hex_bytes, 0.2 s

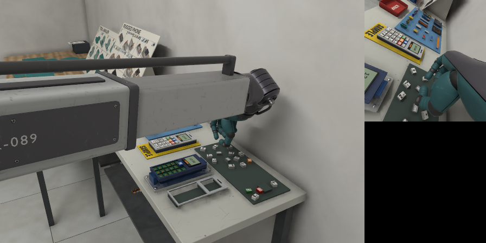R 108 432 763, -11 99 -5, -34 1 94, 3, tips 18 32 104, 18 64 105, 7 36 87, -8 32 78, -19 33 70. Base. Camera 479, 0 43 90, 100 -1 0

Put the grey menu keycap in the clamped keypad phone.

77E81D8AE7948DBA01F9A800800800800800800800800800800800800800800800800800800
